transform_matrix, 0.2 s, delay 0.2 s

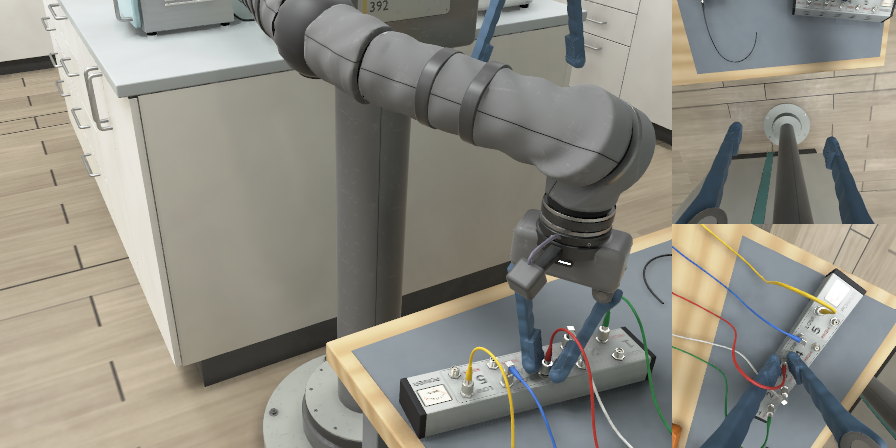R 716 -180 54, 0 0 -100, -84 -55 0, 10. L 416 2 262, 0 0 -100, -24 -97 0, 124. Camera 1103 -607 546, -77 37 -52, 43 90 -1
right matrix: 0.547 -0.837 0.002 0.716 -0.837 -0.547 0.002 -0.180 0.000 -0.002 -1.000 0.054; gripper: 0.010
left matrix: 0.971 -0.239 0.000 0.416 -0.239 -0.971 -0.001 0.002 0.000 0.001 -1.000 0.262; gripper: 0.124

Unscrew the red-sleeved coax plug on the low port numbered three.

right matrix: 0.951 -0.309 0.000 0.716 -0.309 -0.951 0.002 -0.181 -0.001 -0.002 -1.000 0.054; gripper: 0.000
